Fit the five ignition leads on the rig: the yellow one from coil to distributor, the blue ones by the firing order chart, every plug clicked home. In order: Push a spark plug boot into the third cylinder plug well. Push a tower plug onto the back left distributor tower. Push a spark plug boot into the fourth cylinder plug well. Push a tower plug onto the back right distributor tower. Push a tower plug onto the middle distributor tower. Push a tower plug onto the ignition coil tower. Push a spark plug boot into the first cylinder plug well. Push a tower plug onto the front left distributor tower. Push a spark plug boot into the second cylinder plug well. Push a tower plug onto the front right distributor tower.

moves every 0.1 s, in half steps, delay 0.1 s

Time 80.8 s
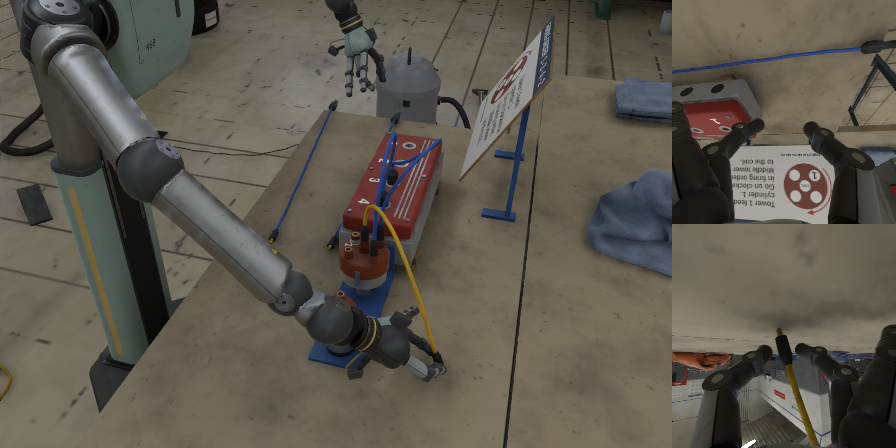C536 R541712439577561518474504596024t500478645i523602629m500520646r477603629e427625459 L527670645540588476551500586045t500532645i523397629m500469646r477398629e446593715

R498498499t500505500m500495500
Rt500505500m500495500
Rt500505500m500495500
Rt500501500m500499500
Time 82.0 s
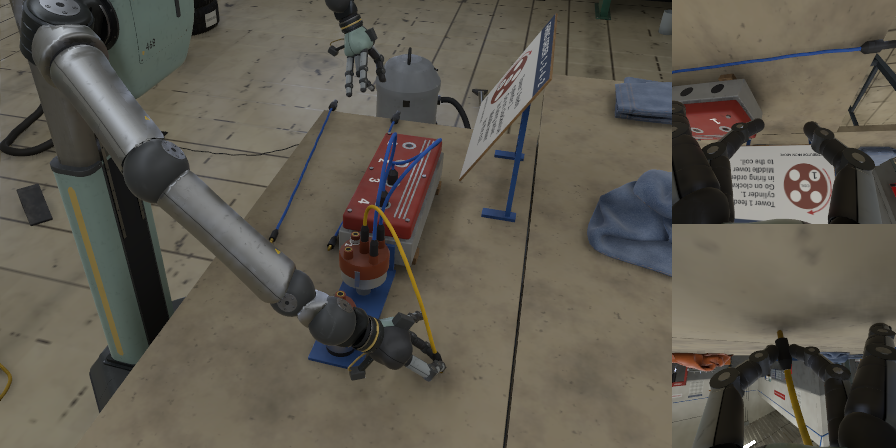C536 R541713439577561518474504596008t500486644i523593637m500512645r477592638e428626460 L526670645540588476551500586045t500532645i523397629m500469646r477398629e446593715

Rr500493504
R496496500i500498501r500493504
Ri500497501r500493504
Ri500497502r500493503
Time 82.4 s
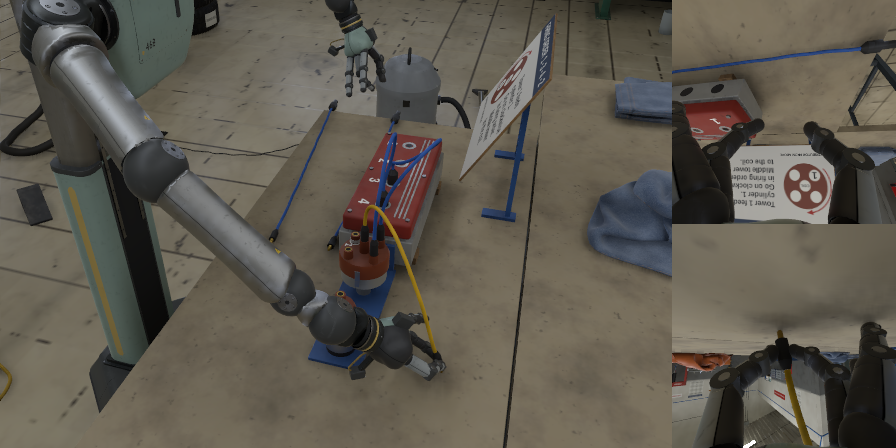C536 R541712439577561518474504596008t500486644i523588640m500511645r477583642e428626460 L526670645540588476551500586045t500532645i523397629m500469646r477398629e446593715

Ri500496502
R497486501i500495503
R497466501i500498501
R488442502499500502500i500498501
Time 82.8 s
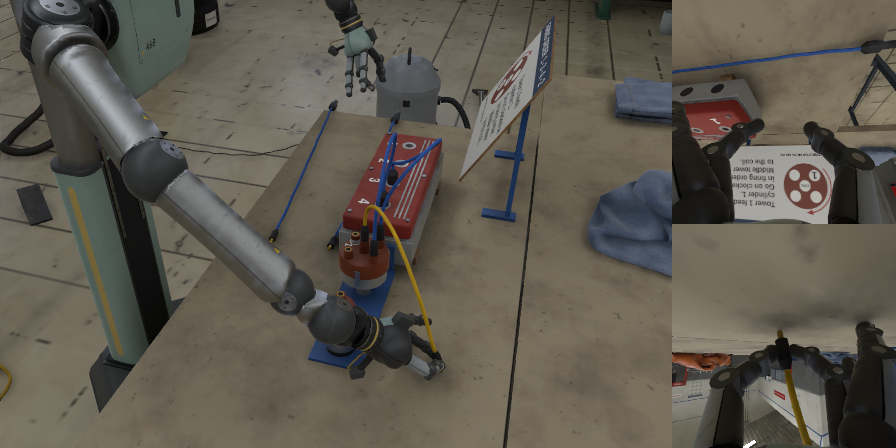C536 R541711439577561518474504596008t500486644i523584643m500511645r477578645e427625459 L527670645540588476551500586045t500532645i523397629m500469646r477398629e446593715

R474420507500500506500
R456412512500502511500
R443418518499502513500e449412451
R434426519499502513500i500498501
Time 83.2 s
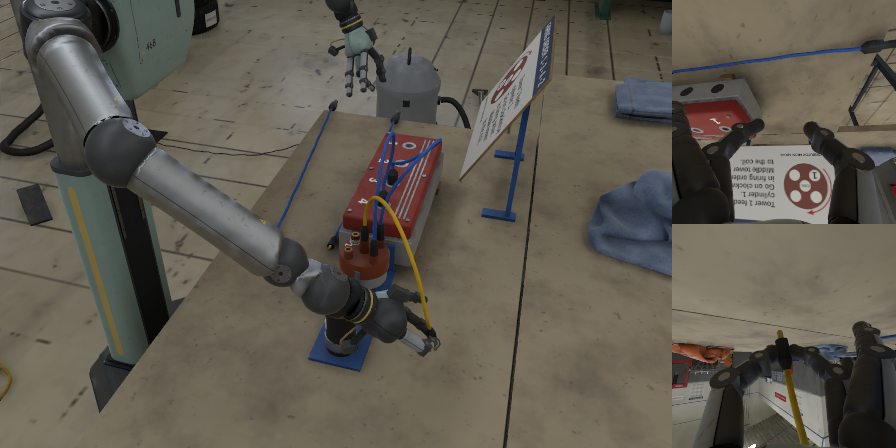C536 R536697440575564517475504597008t500486644i523582644m500511645r477577645e419609447 L527670645540588476551500586045t500532645i523397629m500469646r477398629e445593715

R429430521499502513500
R426436522500502515500
R424438521500502515500
R422444522499502513500
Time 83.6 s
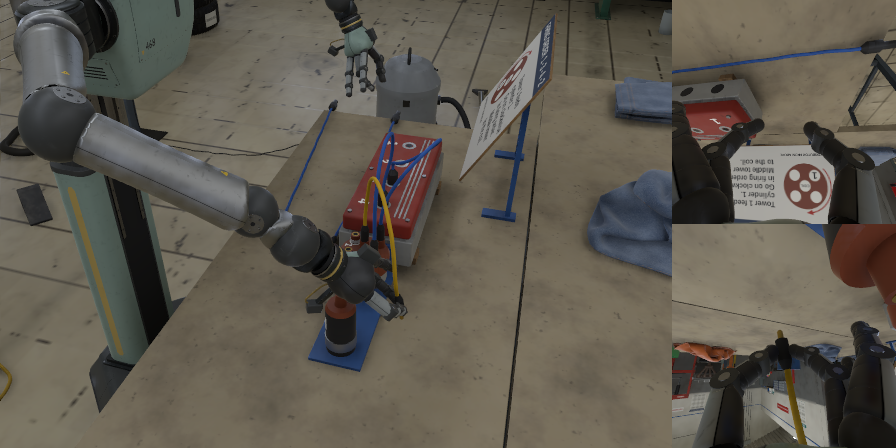C536 R521682445569571515477503597008t500486644i523581644m500511645r477577645e404594439 L526670645540588476551500586045t500532645i523397629m500469646r477398629e446593715

R417448523499502513500
R419458525499502513500e439476490
R426472528499502513500e448482494
R451492525501502509500e471492497
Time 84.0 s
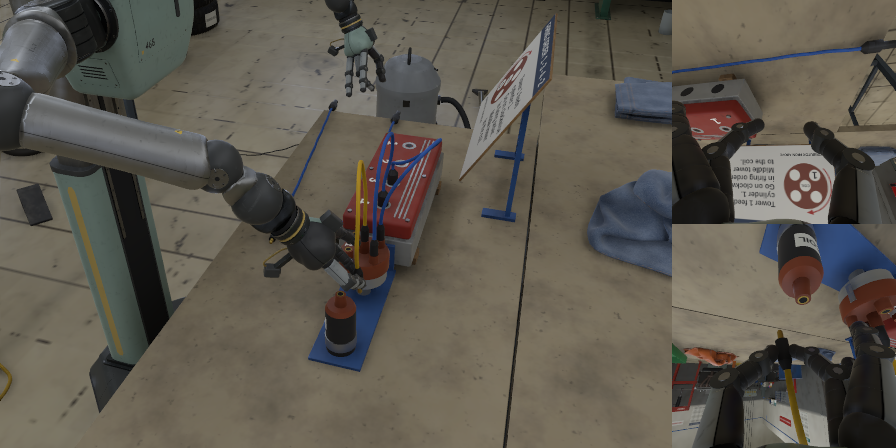C536 R504671450562577513478502598008t500486644i523580644m500511645r477577645e388588436 L526670645541588476551500586045t500532645i523397629m500469646r477398629e446593715

R485512516
R506516507
hold
R500500500
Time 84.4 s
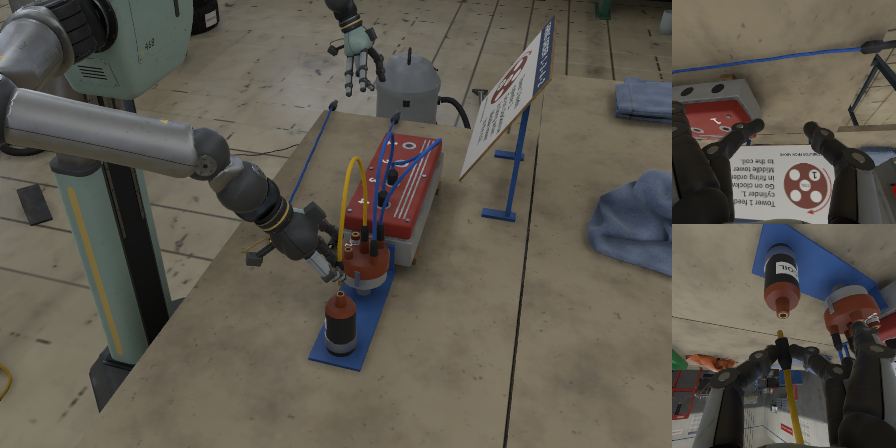C536 R499672453559580512479500598008t500486644i523580644m500511645r477577645e386587435 L527670645540588476551500586045t500532645i523397629m500469646r477398629e446593715

hold
hold
R498506499508498501500
R498516499519498501500
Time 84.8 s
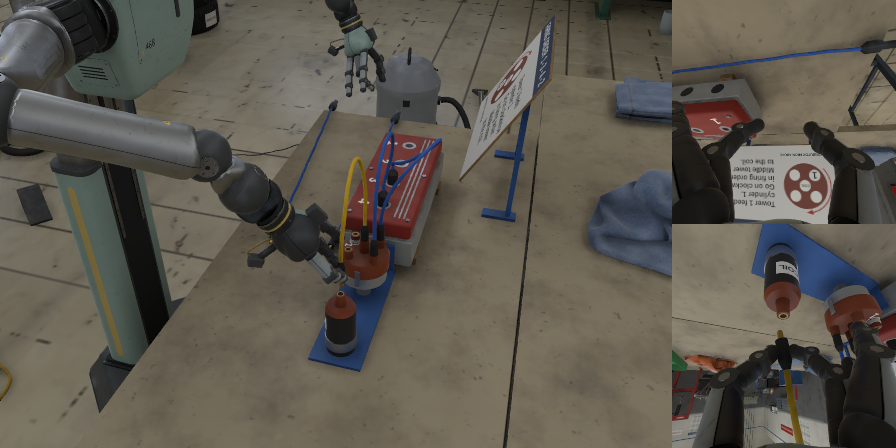C536 R498672453559580513479500598008t500486644i523580644m500511645r477577645e386588435 L526670645541588476551500586045t500532645i523397629m500469646r477398629e446593715

R497522501519500501500
R497520501513500499500
R497516501
R497514501
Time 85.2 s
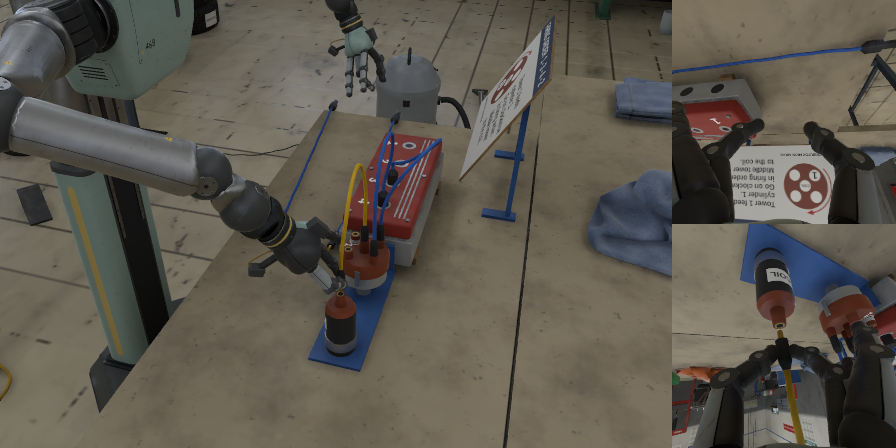C536 R499677454559578522479488597008t500486644i523580644m500511645r477577645e386590435 L527670645540588476551500586045t500532645i523397629m500469646r477398629e446593715

R499512502
R499510502
hold
R498506499
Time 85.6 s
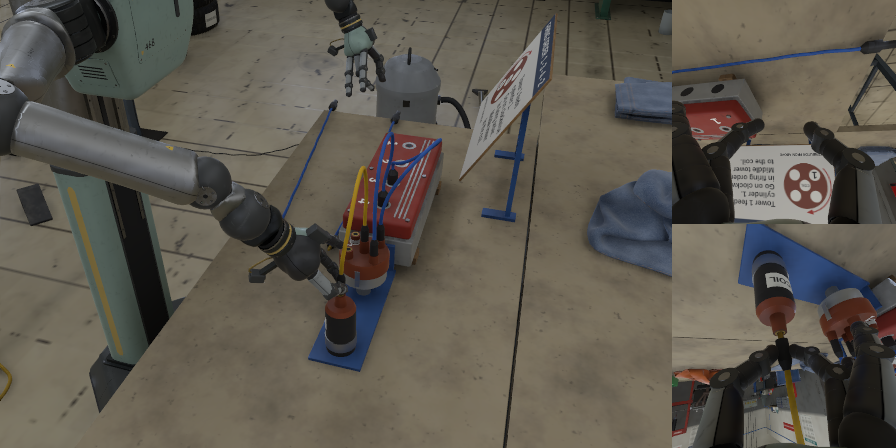C536 R499679454559578523479488597008t500486644i523580644m500512645r477577645e387591435 L526670645541588476551500586045t500532645i523397629m500469646r477398629e446593715

hold
hold
hold
R497512501
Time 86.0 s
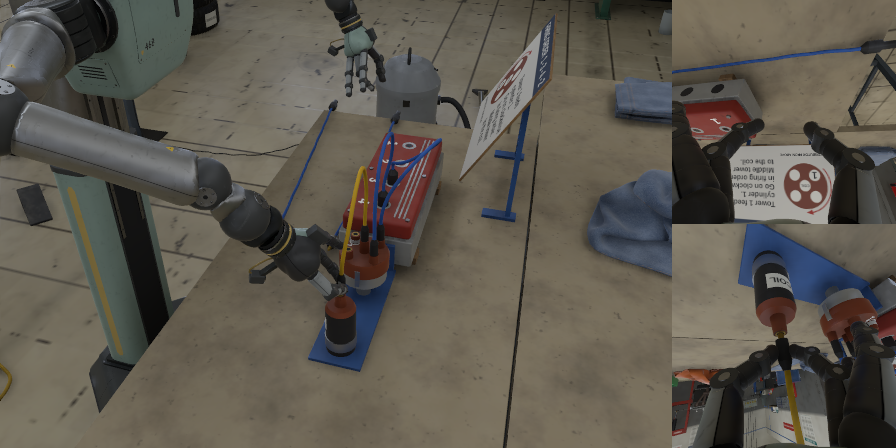C536 R499679454559577523478488597007t500486644i523580644m500512645r477577645e387591435 L526670645541588476551500586045t500532645i523397629m500469646r477398629e446593715

R497518501
R498522499
R498528499
R496532500
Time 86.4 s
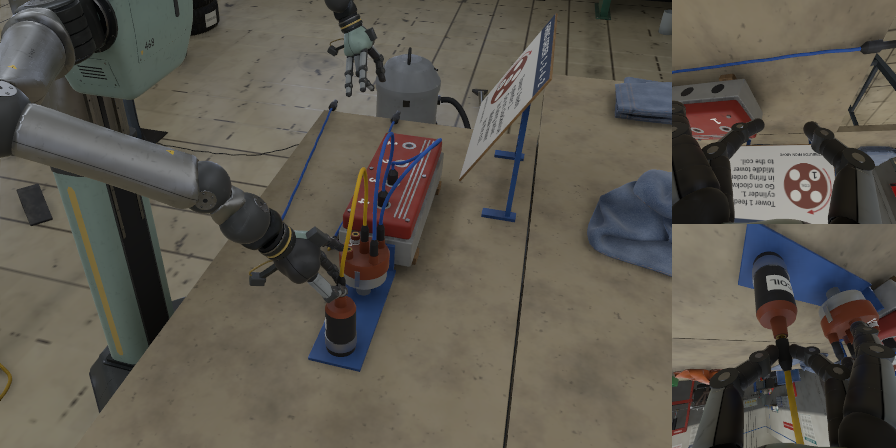C536 R499681454560577523478488597007t500487643i523580644m500512645r477577645e388591435 L526670646541588476551500586045t500532645i523397629m500469646r477398629e446593715

R496534500
hold
R497526501
hold
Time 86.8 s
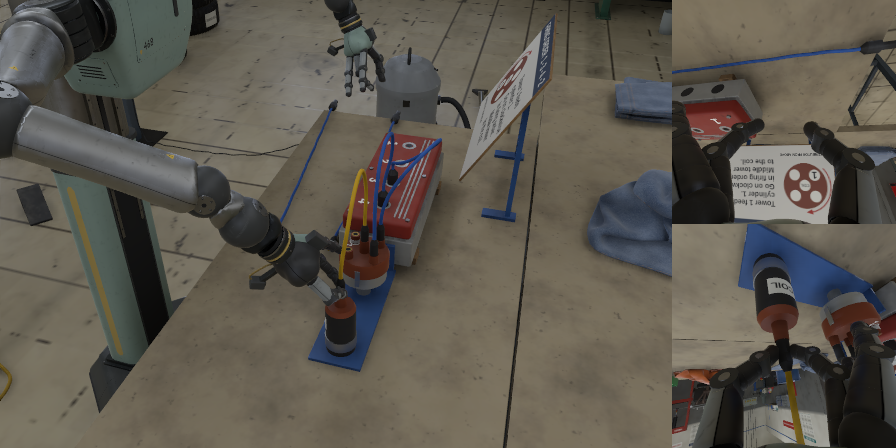C536 R499682454560577523478488597007t500487643i523580644m500512645r477577645e388592435 L526670646541588476551500586045t500532645i523397629m500469646r477398629e446593715

hold
R497516501
R497506501
R498498499
R497494501
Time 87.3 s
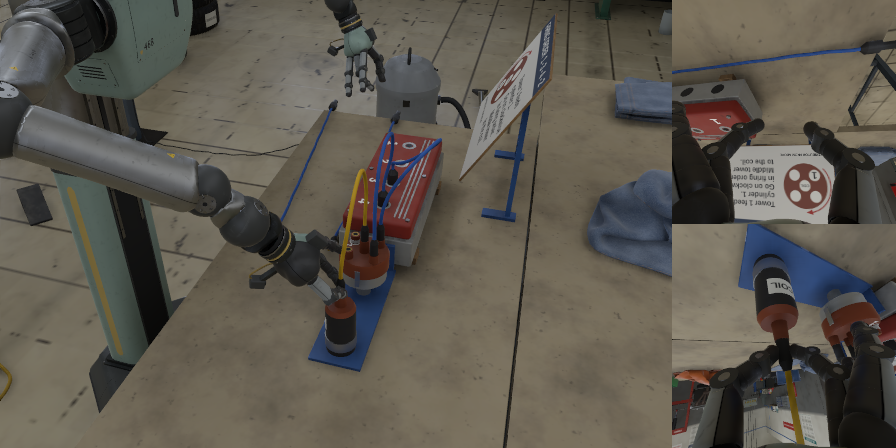C536 R498682454559577523478488597007t500487643i523580644m500512645r477577645e388592435 L526670645541588476551500586045t500532645i523397629m500469646r477398629e446593715

R499492502
hold
hold
R500494500
Rt500523488m500465479 L497500503502500501500
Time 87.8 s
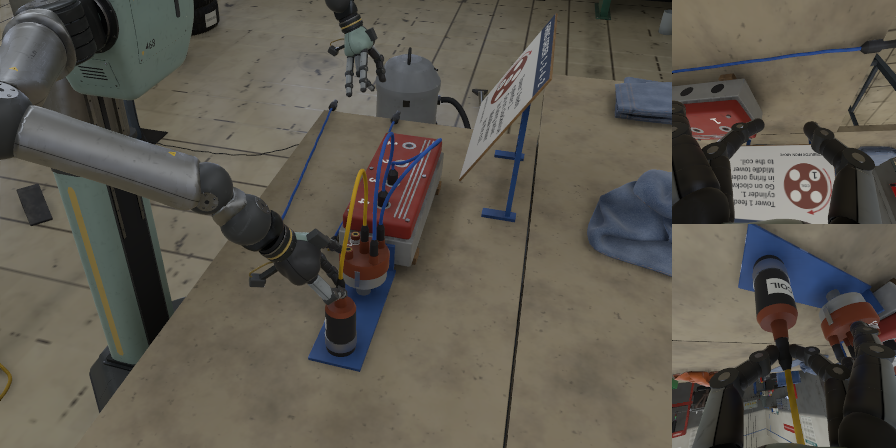C536 R498681454558578523479488597007t500486643i523580644m500512645r477577645e387592435 L526670645541588476551500586045t500532645i523397629m500469646r477398629e446593715

R500498500t500508497m500487495 L491502516507506503500
R500500500t500499500m500499500 L485504531515514506500
Rm500501500 L477514551526524511500
R496498498 L472524564533530515500
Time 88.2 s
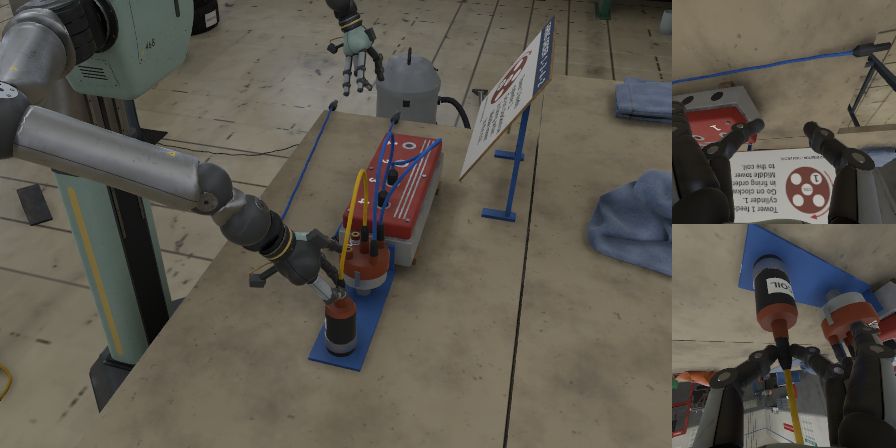C536 R498681454559578523478488597010t500485644i523580644m500513646r477577645e387592435 L525671649537590479555497583045t500532645i523397629m500469646r477398629e446593715

R483480495t500500499 L468530569536532517500
R465456490499502502500t500497500i500501499m500502500r500502499 L466530573536532517500
R442434483498508506500t500492500i500508495m500507499r500509495 L464530572537532515500
R421426481494516510500t500488501i500513492m500511500r500514493 L462530571539534516500
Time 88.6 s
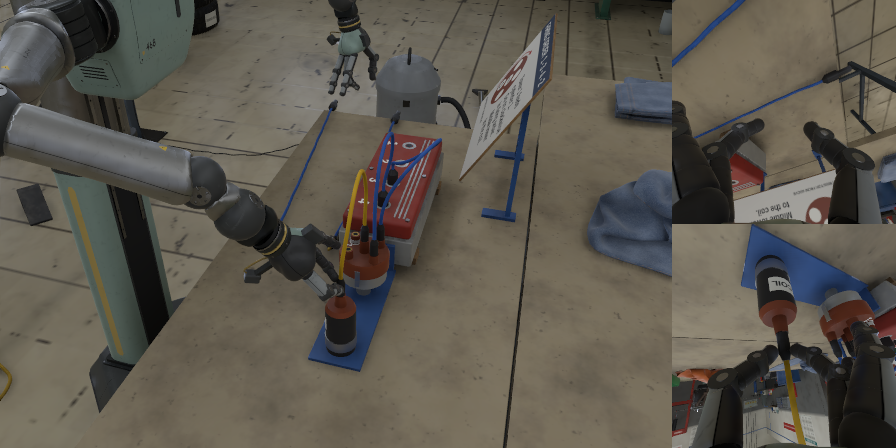C536 R496677452559578522479488597013t500484644i523580644m500515646r477578645e382591435 L518677664523597496574485565045t500532645i523397629m500469646r477398629e447593714

R406434481490522513500t500486501i500515490m500513501r500518490 L462530571539534516500
R401456484488524514500t500489501i500514490m500511501 L468530569537532515500
R415488487490522515500i500510493r500510492 L472526558532526513500
R434516488493518512500i500507495r500506495 L477522547526522511500
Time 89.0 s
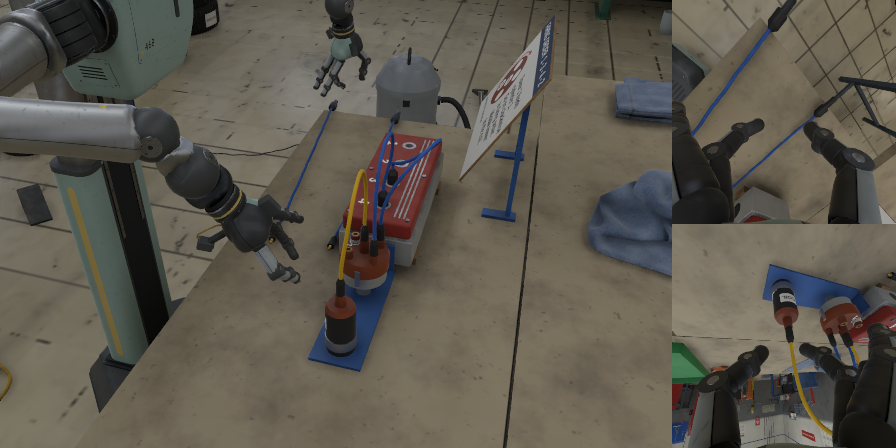C536 R477663448555583509494494600038t500471645i523595635m500527647r477596635e364591436 L511684680514597518590480539045t500532645i523397629m500469646r477398629e449594713

R442528489494516510500 L480520544524520510500e512500496
R451528493494512509500i500501499e486502503 L475524550528524511500e516490493
R463522496495510507500r500503497e488510504 L470530559532528513500e516492493
R477514497 L464538572539534516500
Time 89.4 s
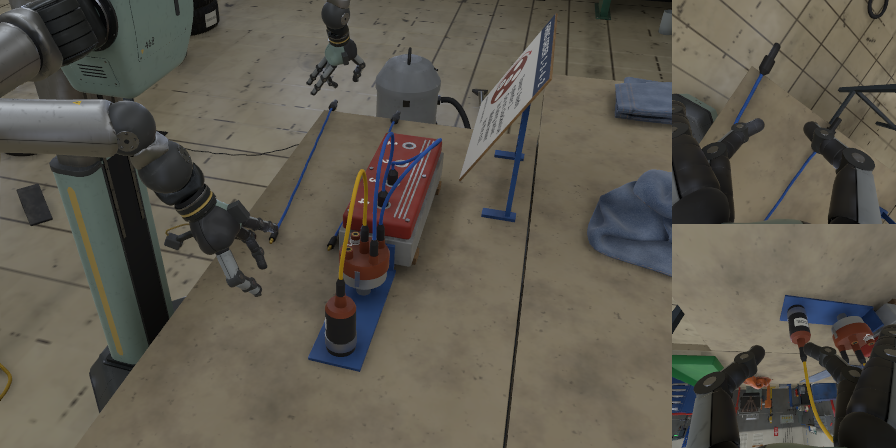C536 R464668446549587498506499600044t500468645i523602630m500530647r477601631e356593437 L506688690510594534596482520045t500532645i523397629m500469646r477398629e451594712

R489504500499502502500i500502498 L459546579542538519500
Rr500503497 L465548566536532517500
L470554553535530514500
R500500500i500503497 L480552533526524511500
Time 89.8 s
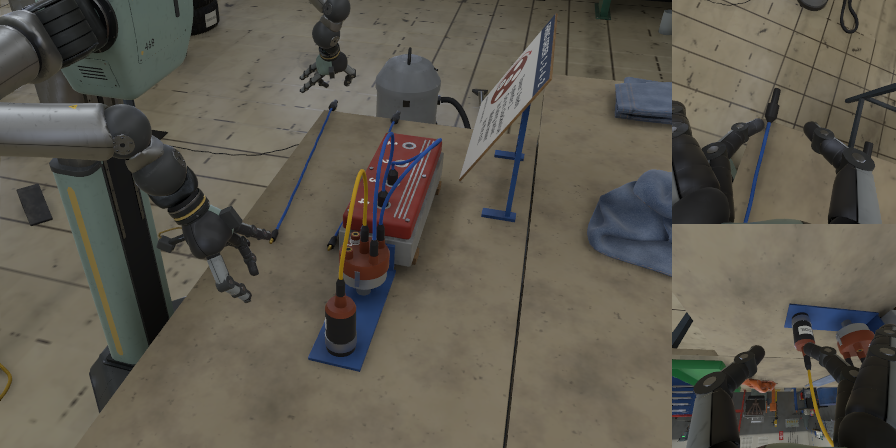C536 R461670445547588496509500600045t500468645i523600631m500530647r477600632e355594437 L499698705511583555599492492045t500532645i523397629m500469646r477398629e455595710

L488544513515512506500e536520476
L495528502506504502500
hold
hold
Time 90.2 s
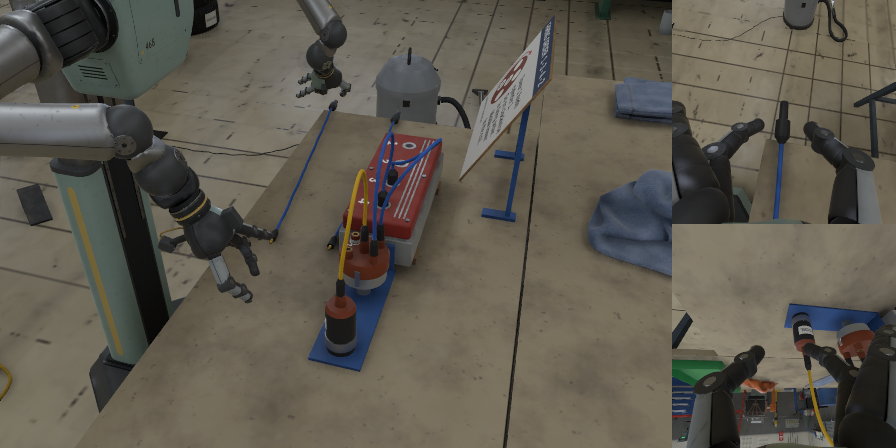C536 R462670445547588496509500600045t500468645i523600631m500531647r477600631e355594437 L497707710513575565598500480045t500532645i523397629m500469646r477398629e462599706

hold
hold
hold
hold
R500500500 L499500502
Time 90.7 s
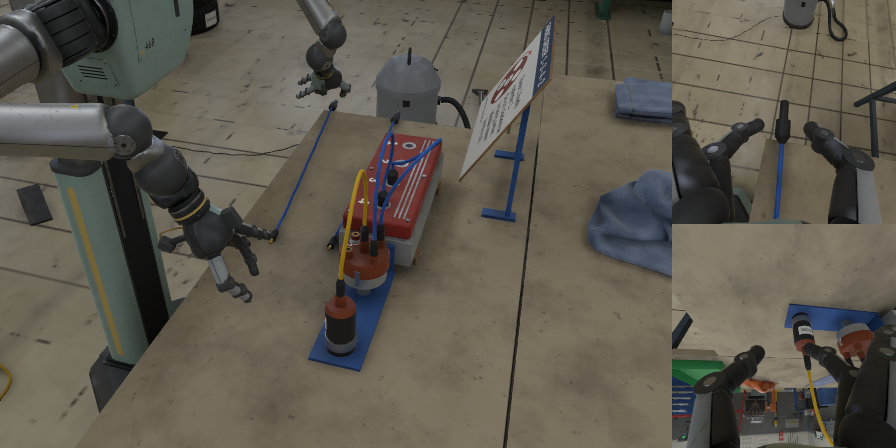C536 R462670445547588496509500600045t500468645i523600631m500531647r477600631e355594437 L497707709513575564598500480045t500532645i523397629m500469646r477398629e462599706

L499500502
hold
hold
L498508499t500498500m500502500
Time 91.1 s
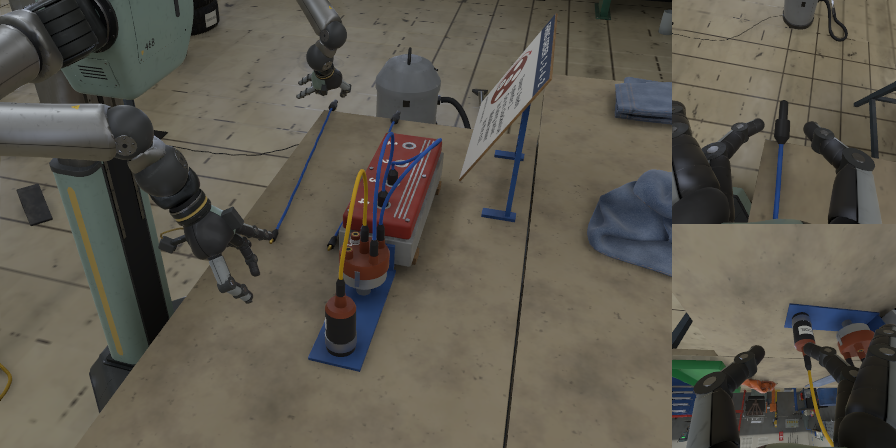C536 R462670445547588496509500600045t500468645i523600631m500531647r477600631e356594437 L497707710513575564598500480045t500532645i523397629m500469646r477398629e462599706

L497518497t500495500m500505500
L497528497503500499500e516520487
L497532497t500495500m500505500
L497532497t500495500m500505500
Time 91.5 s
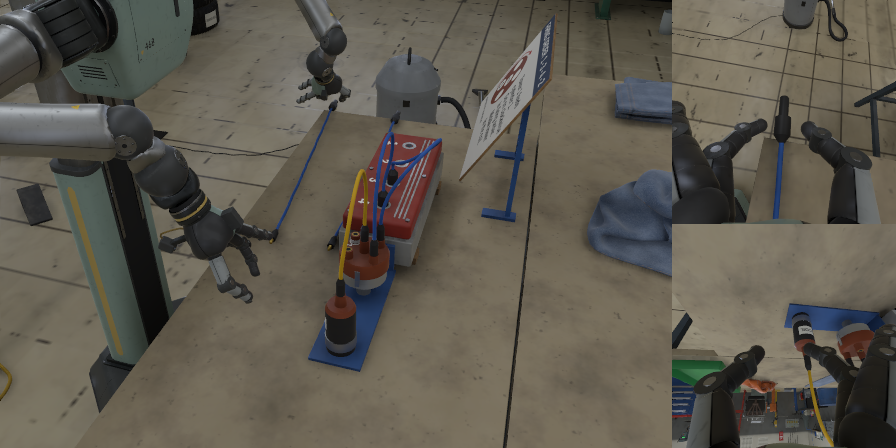C536 R462670445547588496509500600045t500468645i523600631m500531647r477600631e356594437 L497712709514575565598500480038t500529645i523397629m500473646r477398629e464601704

L499530497t500495500m500505500
L496524498t500495500m500505500
L497516501t500495500m500505500
Lt500495500m500505500
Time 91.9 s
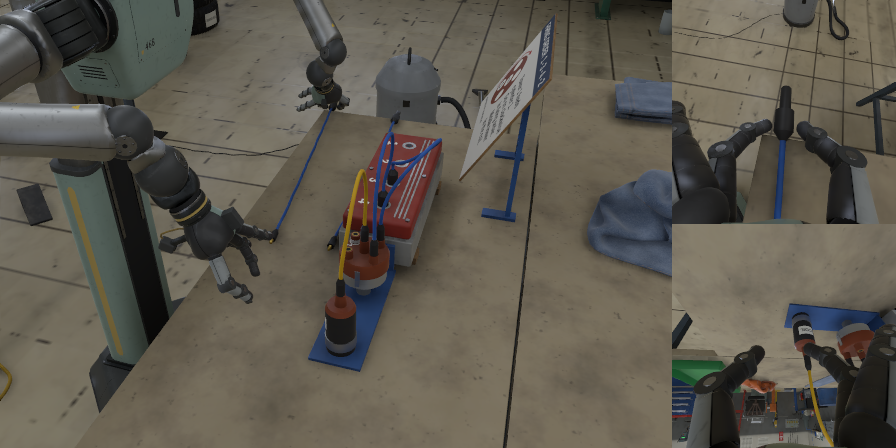C536 R462670445547588496509500600045t500468645i523600631m500531647r477600631e356594437 L497718709514575565598500480027t500523645i523397629m500479646r477398629e467604701

L498500499t500495500m500505500
Lt500495500m500505500
Lt500499500m500501500
Lt500488495i500503503m500519492r500502502
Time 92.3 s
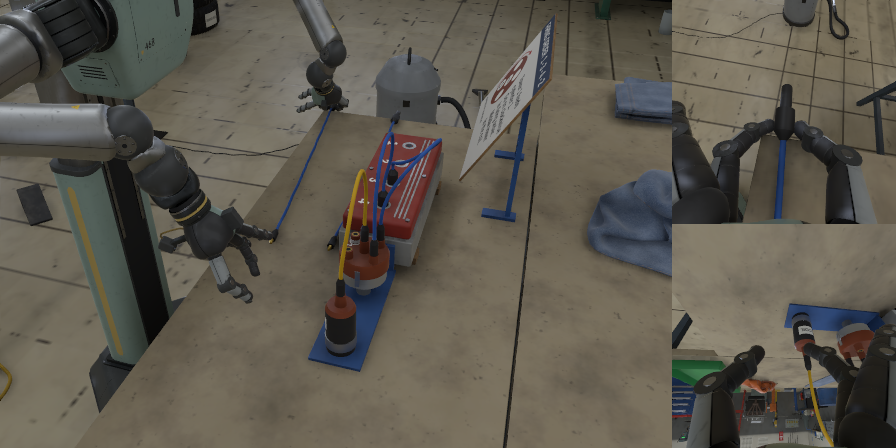C536 R462670445547588496509500600045t500468645i523600631m500531647r477600631e356594437 L497718709514575565598500480020t500519645i523397629m500482647r477398629e468605701

Lt500477488i500506505m500536479r500506505
Lt500468482m500545468
Li500506505m500543470r500506505
Li500506505m500542471r500506505
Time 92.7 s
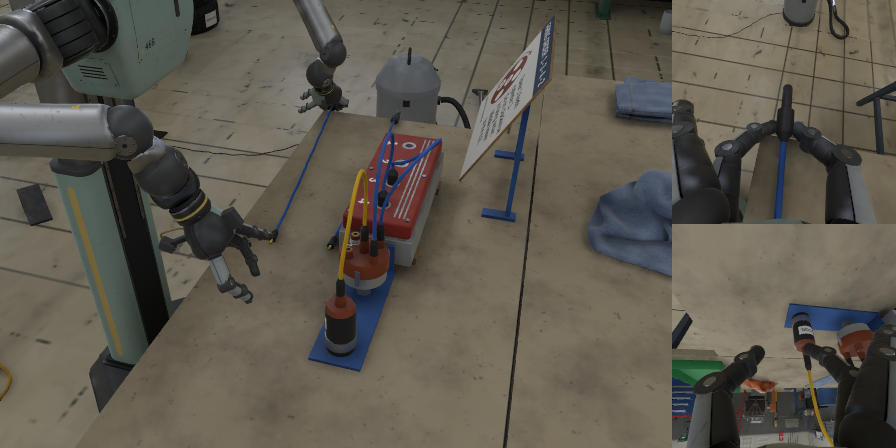C536 R462670445547588496509500600045t500468645i523600631m500531647r477600631e356594437 L497719709514575565598500480011t500516643i523403634m500487645r477403634e468605701

Li500507505r500506505
L498496499t500474485i500507505r500507505
L499476497
L497454490496500498500i500506503
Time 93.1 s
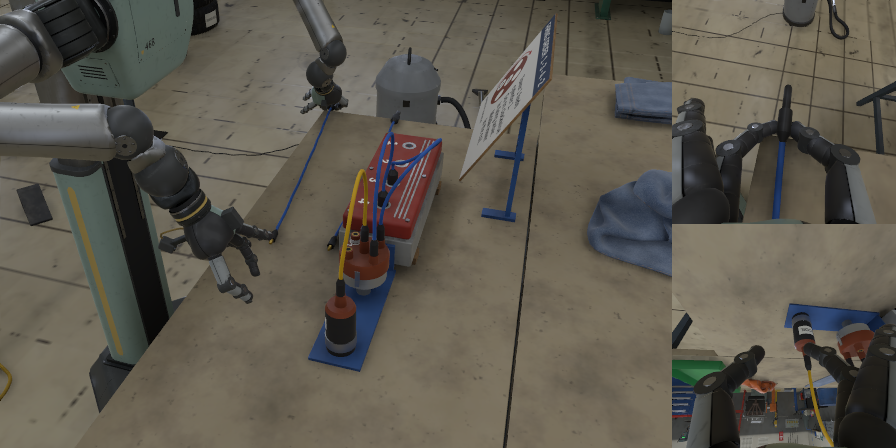C536 R462670445547588496509500600045t500468645i523600631m500531647r477600631e356594437 L497718708514575565598500480008t500514642i523410639m500488645r477410639e467604701

L492438462484494498500
L488436433474490496500i500504502r500502501
L486444412468488494500i500506503
L485458403465486495500
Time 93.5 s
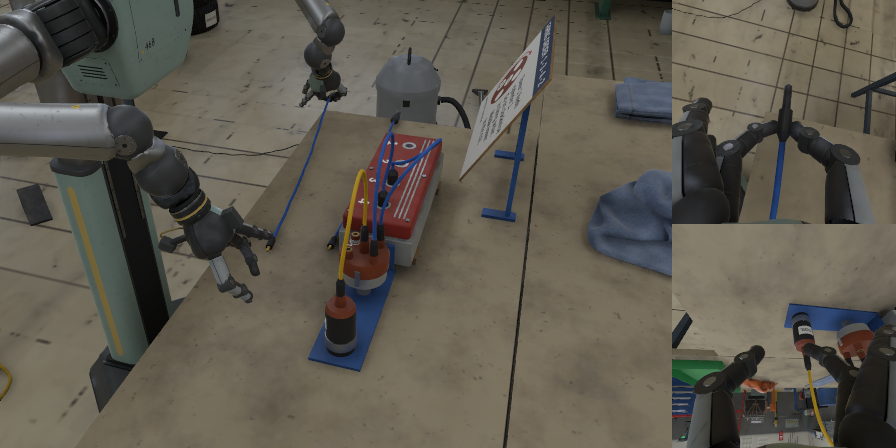C536 R462670445547588496509500600045t500468645i523600631m500531647r477600631e356594437 L495705698513583555599494485008t500514642i523415642m500488645r477412641e461599707

R498500499 L485468399465486495500i500505502r500503502
L484472396464486494500i500504502r500503502
L486474397464486494500
L488476396464486494500m500541471r500501500
